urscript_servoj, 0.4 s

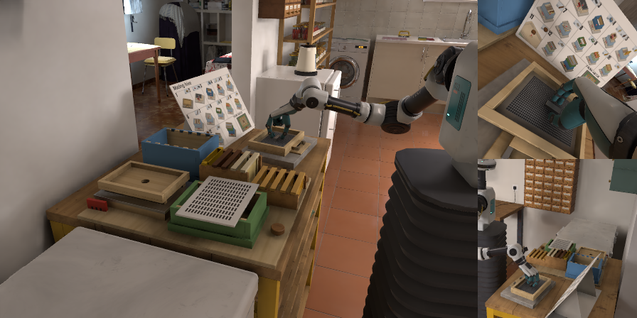R joints 10 47 99 34 -68 23, 495 -490 61, 4 0 -100, 96 -27 4, 26, tips 15 26 124, 23 67 126, 6 67 126, -10 41 63, -22 39 56. Torso joints 368. Base. Camera 441 858 572, 14 -90 -42, -99 -16 1
servoj([0.1774, 0.8253, 1.7226, 0.5938, -1.1893, 0.4059])
rq_move(186)
set_thumb([0.015, 0.026, 0.124])
set_index([0.023, 0.067, 0.126])
set_middle([0.006, 0.067, 0.126])
set_ring([-0.010, 0.041, 0.063])
set_little([-0.022, 0.039, 0.056])
set_torso([0.368])
set_base([0.000, 0.000, 0.0000])

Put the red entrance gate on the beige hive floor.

servoj([0.1954, 0.8717, 1.7648, 0.6320, -1.2363, 0.4341])
rq_move(187)
set_ring([-0.010, 0.040, 0.065])
set_little([-0.021, 0.039, 0.058])
set_base([0.000, 0.000, 0.0002])
